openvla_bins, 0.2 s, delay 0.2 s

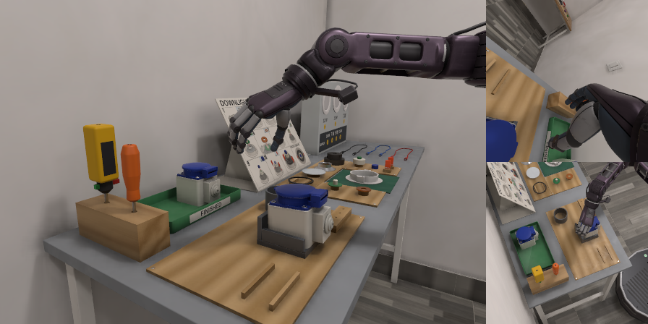R 26 -28 542, -26 84 48, -85 4 -53, 62, tips 12 2 104, 17 76 105, 3 77 105, -11 77 102, -23 78 91. Base. Camera 283, 0 -97 -23

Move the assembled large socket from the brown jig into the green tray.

154 139 127 136 100 123 196 128 128 128 128 128 128 128 128 128 128 128 128 128 128 128 128 128 128
